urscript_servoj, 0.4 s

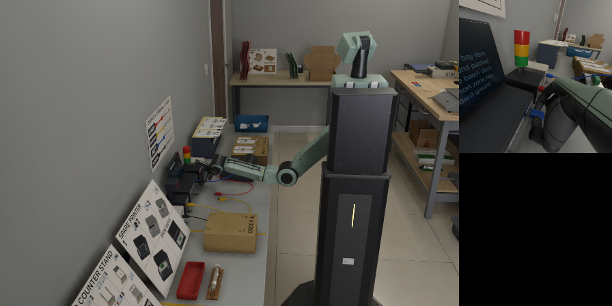R joints -84 36 66 -37 -71 93, 271 738 30, 2 48 -88, 100 5 5, 2, tips 19 41 128, 25 71 131, 8 54 76, -14 52 67. Torso joints 576. Base. Camera -1630 283 1059, 91 14 -40, 14 -99 -3
servoj([-1.4628, 0.6236, 1.1518, -0.6428, -1.2380, 1.6186])
rq_move(251)
set_thumb([0.019, 0.041, 0.128])
set_index([0.025, 0.071, 0.131])
set_middle([0.008, 0.054, 0.076])
set_ring([-0.014, 0.052, 0.067])
set_torso([0.576])
set_base([0.000, 0.000, 0.0000])

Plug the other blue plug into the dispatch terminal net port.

servoj([-1.4622, 0.6139, 1.1740, -0.6391, -1.2422, 1.6077])
rq_move(255)
set_thumb([0.025, 0.061, 0.117])
set_index([0.028, 0.051, 0.119])
set_ring([-0.013, 0.052, 0.067])
set_base([0.000, 0.000, 0.0005])
